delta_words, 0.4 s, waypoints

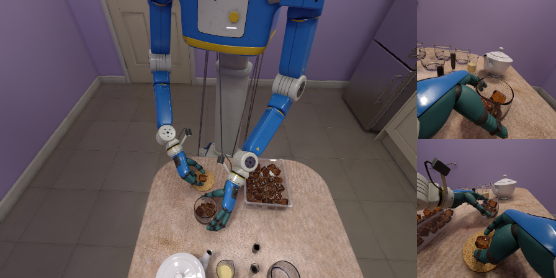R -28 716 452, 74 67 -8, -11 0 -99, 25, tips 15 19 124, 16 74 125, 6 44 75. L -5 702 305, -77 61 -18, -22 0 97, 96, tips 15 9 124, 21 -102 125, 4 -103 125. Base. Camera 740, 0 73 68, 100 0 0

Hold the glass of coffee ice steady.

R right 0 close 3t500502500i500498500m500500499 L right 0 close 13t500493500i500508500m500507500
